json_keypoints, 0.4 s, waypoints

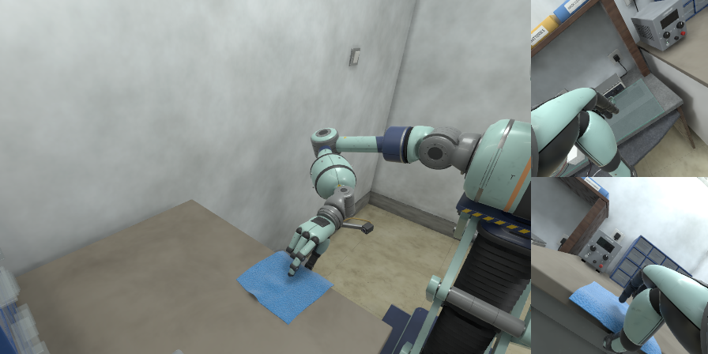R 523 -344 896, 64 -1 -77, 77 2 64, 36, tips 15 12 124, 15 82 125, 6 43 74, -10 40 66. L 498 100 1058, 0 0 -100, -100 0 0, 96, tips 15 12 123, 21 -106 124, 4 -106 125, -13 -107 122. Camera 937 -98 1374, -67 -58 -46, -67 74 4
{"right": {"points": [446.7, -342.6, 987.9, 502.0, -344.4, 877.8, 545.0, -343.4, 913.6], "thumb": [14.8, 11.7, 124.5], "index": [14.8, 81.9, 125.4], "middle": [6.0, 43.3, 74.1], "ring": [-10.1, 39.8, 66.2]}, "left": {"points": [497.9, 100.0, 1178.3, 439.8, 100.2, 1058.3, 555.8, 100.2, 1058.3], "thumb": [15.0, 12.0, 123.1], "index": [21.1, -105.6, 124.2], "middle": [4.0, -106.2, 125.3], "ring": [-12.6, -106.9, 121.5]}}

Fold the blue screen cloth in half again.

{"right": {"points": [447.3, -343.5, 1011.8, 502.7, -345.2, 901.7, 545.9, -344.2, 937.7], "thumb": [14.8, 11.5, 124.5], "index": [14.8, 82.4, 125.4], "middle": [6.0, 43.3, 74.0], "ring": [-10.1, 39.7, 66.2]}, "left": {"points": [497.3, 100.5, 1178.5, 439.3, 100.6, 1058.5, 555.3, 100.6, 1058.5]}}
